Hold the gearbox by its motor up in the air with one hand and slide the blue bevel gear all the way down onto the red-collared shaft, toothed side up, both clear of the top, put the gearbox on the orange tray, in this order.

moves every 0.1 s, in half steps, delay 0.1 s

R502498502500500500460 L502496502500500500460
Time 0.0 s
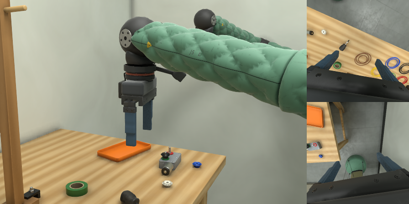C513 R558550613500600500528500596110e645529698 L497561440500600500473500404110e592526359

R501502494500500500460 L506498509502496498460
R501508484500498500460 L509504523503488495460
R496520460500496500460 L516514548505476487460
R491532437500492500475 L524526575510462480469
R487546415500490500500e433512463 L530536596515448472500e459492537
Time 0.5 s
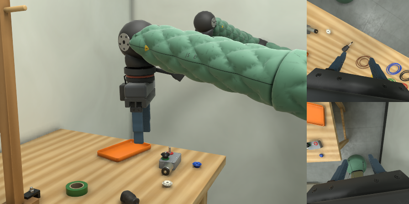C513 R557553607500600500526500597055e642529697 L499563447507600503485504401059e590525360

R486554401500490500500e425512454 L532540608518440470500e457494539
R486556391498488502500e417516446 L536538617520438467500e455500540
R486554391498488502500e416520442 L536538617519438465500e458508535
R487558388498488500500e415524436 L535538621519436465500e458512535
R485558389500488500500e414526430 L531538622519436465500e462516532
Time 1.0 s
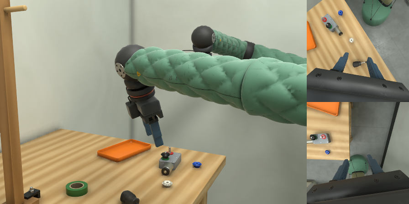C513 R552568581500600500516500599055e624532685 L507574475526593527540515409056e582525368

R484558391500488500500e418528427 L531538620520436467500e467518527
R485558389498488500500e418528421 L531538622520436467500e470520525
R486556391498488502500e424530420 L529538619520436467500e470522525
R486556391498488502500e425532415 L526538617520438467500e471522526
R483558389498488502500e428534411 L522546596517448474500
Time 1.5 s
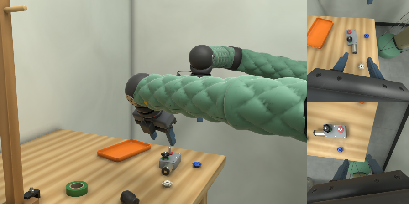C513 R547583552500600500505500600055e604537667 L515585506529577556585507447056e575528373

R484558395498488500500 L513560561511466483500
R489564417500490500500 L508560531505482493500
R493570448 L504548511
R498562480498498502500 L503526504
R502546498 L503512504
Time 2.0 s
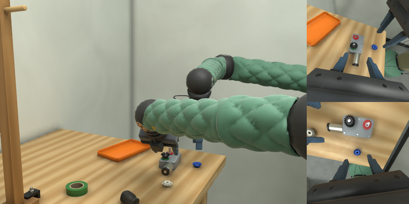C513 R543601531501600501498499600055e590545649 L517599516524571566594500467056e572533376

R502524502
R502512502
hold
hold
hold
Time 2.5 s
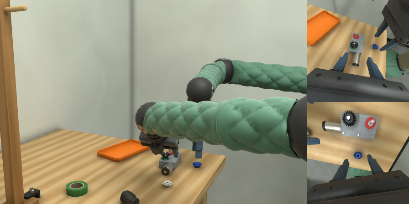C513 R543606531500600500497500600055e589549649 L517600517523571566594500467056e572534376

L502496502
hold
hold
R504496501
R504494501 L504494501
R504494501
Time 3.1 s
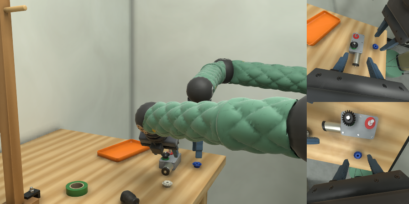C513 R543606531500600500497500600055e589549649 L517600517523571566594500467056e571534376

L505494503
hold
L502496502
R502500502 L502498502
R502510502 L506506507
R502522502500498500500 L510518516502500500500e483506518
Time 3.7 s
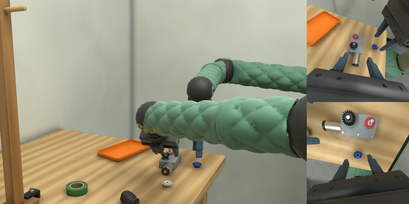C513 R543606531500600500497500600055e589549649 L517600517523571566594500467056e572534376

R502536502 L513534524
R502542500 L516544527
R502540500 L512548520500500498500
R502528500500500500500 L506544509
R502514502 L504536501
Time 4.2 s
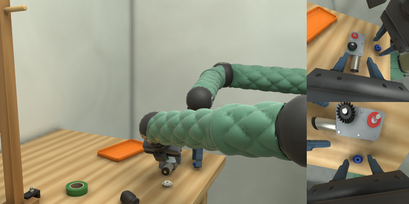C513 R543615531500600500496500600055e589554649 L520609522524570567594500467056e568537379

L504526499
L502512502
hold
L502498502
R502498500500500500460 L502498500500500500460
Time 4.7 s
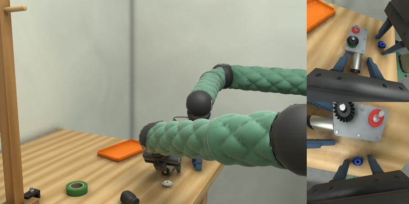C513 R543617531500600500496500600055e589555649 L520615522524570567594499467056e567540380

R502498500500500500460 L502498500500500500460
R502498502500500500460 L502496502500500500460
R502496502 L502496502500500502460
R502496502500500500465 L502496502498500502473
hold
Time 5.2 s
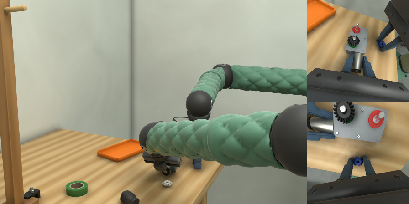C513 R543617531500600500496500600030e589556649 L520615522524570567594500467027e567540380

L502496502500500500500
hold
hold
hold
hold
R502486502 L502488500e494494509
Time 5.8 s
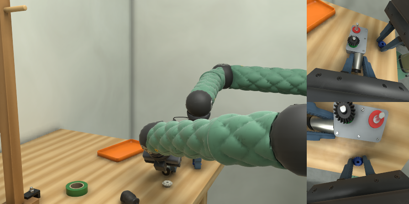C513 R543617531500600500496500600030e589555649 L520615522524570567594500467027e567540380

R502472502 L502476502e495492507
R502452502 L502454502
R502434500 L500440502500504500500
R502416500e499458496 L491430508502518500500
R502408502 L479434517502536500500
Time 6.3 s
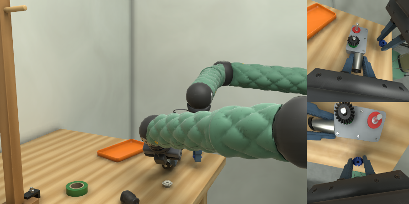C513 R543609531500600500496500600030e589551649 L520609522524571566594500466027e568536380

R500404502 L468452523502550500500
R498404502 L463468526502556500500e432508598
R493402506500504500500 L461476527502560500500
R482408512500506500500 L463476526500560500500
R462426524500514500500 L464478524500558500500
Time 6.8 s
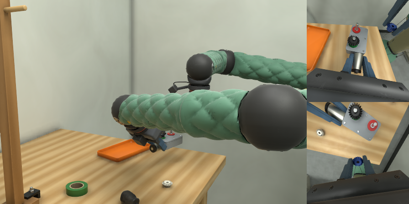C513 R542585532500600500497500600030e590538648 L511598527550570551571500430027e556535397

R440448535500520500500 L466478521500554500500e446510615
R419470545498526500500 L473484516502542500500e457506599
R414488548498526500500 L480488512502530498500
R436510538500520502500 L491492506500514500500
R466524521500512502500 L500492502500504500500
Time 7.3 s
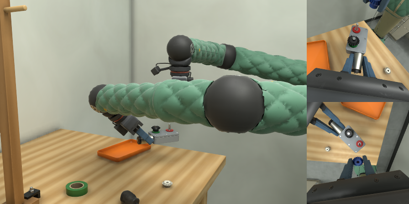C513 R526574541501600499515501599030e591533648 L503594531566570526537500407027e546535419

R486528509500506502500
R499524504 L504494501
R502516502
hold
R502500502
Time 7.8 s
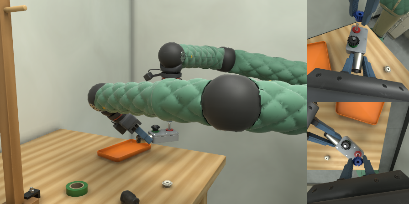C513 R521580544500600499521501598030e591536649 L503594531566571525535500406027e546535420

L502496502502500498500
hold
hold
hold
R500500502
R498502502498502502500 L502494502
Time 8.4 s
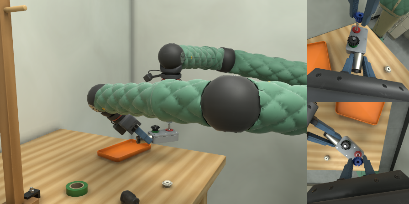C513 R521580544500600499520501598030e591537649 L502594531567570525535500406027e546535420

R498504502
R501504504 L502494500
Re497506496
R504500501
hold
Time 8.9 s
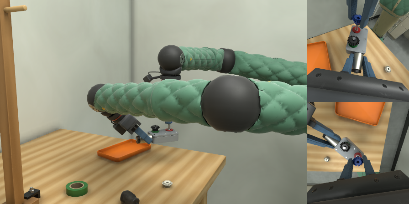C513 R520582544499600499521501598030e591537649 L502594531567570525535500406027e546535420

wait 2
R502498502
R502500500
R502500500
R502500500
R502500502
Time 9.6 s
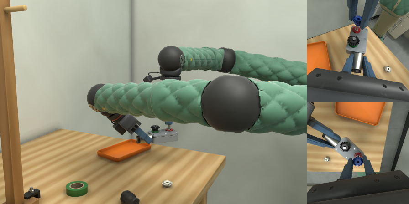C513 R520583544499600499521501598030e591537649 L502594531567570525535500406027e546535420

R502500502
R502500502
hold
hold
hold
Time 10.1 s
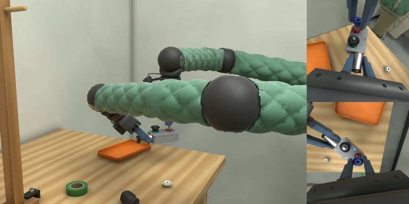C513 R520583544499600499521501598030e591537649 L502594531567570525535500406027e546535420

hold
R502500502500500500509
R502504502
R502508500
R504508499
R504508501500500500509
R502510502
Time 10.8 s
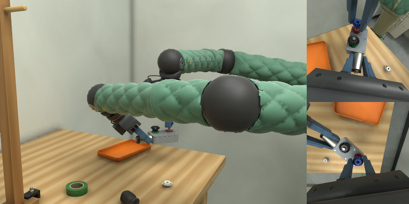C513 R520585544499600499521501598031e591538649 L502594531567570524535500406027e546535420

R502508502
R502506500
R502502502
R502500502
R502498502
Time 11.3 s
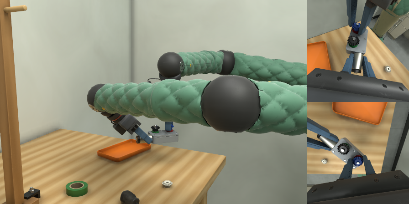C513 R520588544500600499521501598031e590540649 L502594531567570525535500406027e546535420

hold
hold
R502498500498500500513
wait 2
R502496502
R502490502
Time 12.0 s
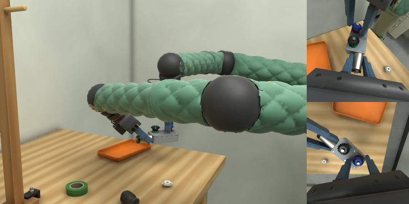C513 R520588544500600498521502598044e591540650 L502594531567570525535500406027e546535420

R502480502
R505462503
R507444505
R517434515 L497496507500498498500
R533436532 L487498517500492498500
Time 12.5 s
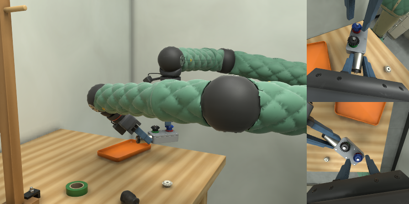C513 R520581544499600498521502598044e591537650 L502594531567570525535500406027e546535420

R551442551 L471502537500480500500
R564448564 L449506560502468500500e480536549
R566454564e544486556 L430508576502458498500e475554558
R561460557e541486551 L418514588502450498500e475574566
R548468543 L421520584502450498500e476570564
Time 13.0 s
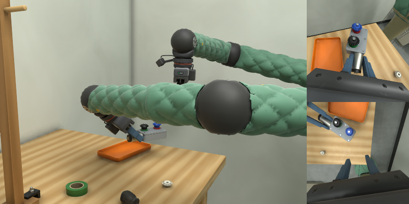C513 R533568556499600498521502598044e601531662 L492596542561570538553499415027e543540427

R532480528 L436530566502460500500
R520486516 L458534543502474500500
L482534522502488500500
L497524505
L502510500
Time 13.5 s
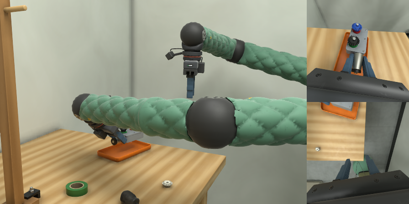C513 R540563563499600498521502598044e607528669 L478604557548569554576499435027e540550436

hold
hold
R502496502
L502496500
hold
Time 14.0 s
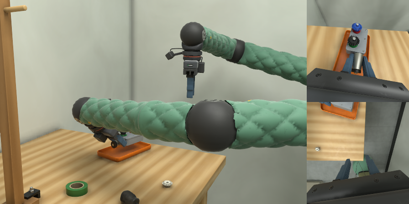C513 R540563563500600498521502598044e607528669 L478606557547569554576499435027e540551436

L502494502502500500500
hold
L504492501
hold
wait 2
L500508500502498500500
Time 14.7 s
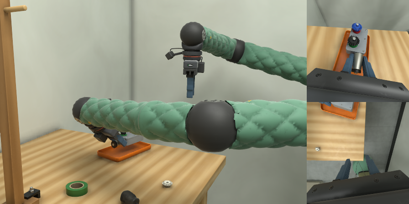C513 R540563563500600498521502598044e607528669 L478606557547569555576499435027e540551436

L498522500502498502500
Re495510495 L498532500e494526522
R502498500 L500530502
L502520502
L504510501500498500516
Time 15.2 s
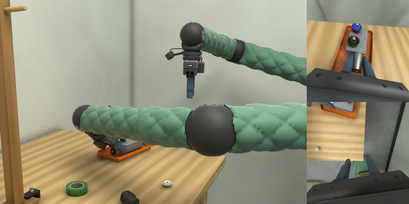C513 R540563563500600498521502598044e607528669 L477613557546569555577500436027e540554436

L504502499
hold
hold
hold
L502498502
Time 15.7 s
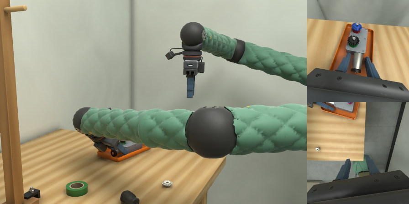C513 R540563563499600498521502598044e607528669 L477614557546569556577500436043e540555436

hold
hold
L502486500
L500472498
L496450493
L494434489e495482517
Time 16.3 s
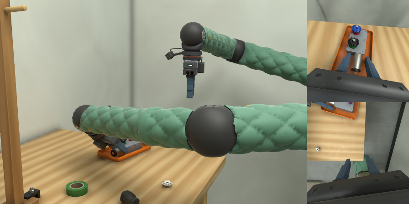C513 R540563563500600498521502598044e607528669 L477611557546569556577500436043e540554436

L486418482e499472515
L481412475e496472519
L478416472e499486515
L480428473e495506517
L486448480e492516522
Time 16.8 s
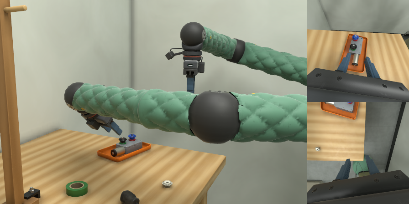C513 R540563563499600498521502598044e607528669 L472592551546569556577500436043e541545434

L491464488e493510524
L499482496e495504524
hold
hold
hold
